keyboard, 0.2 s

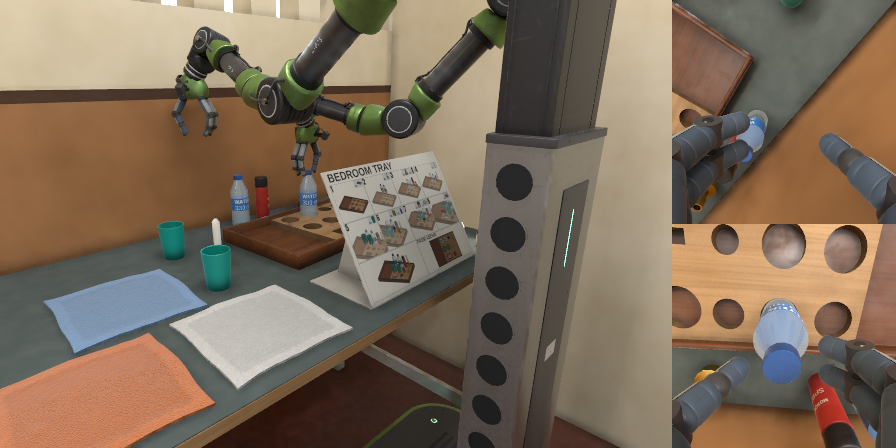R -93 271 1402, -2 100 -3, -53 -3 -85, 51, tips 0 -35 145, 12 34 147, -12 34 147. L -397 132 1264, 0 100 0, -98 0 21, 51, tips 0 35 145, 12 -33 146, -12 -33 146. Base. Camera 448, 0 31 95, 100 0 0

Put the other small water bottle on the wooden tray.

R> d4 r26 w5
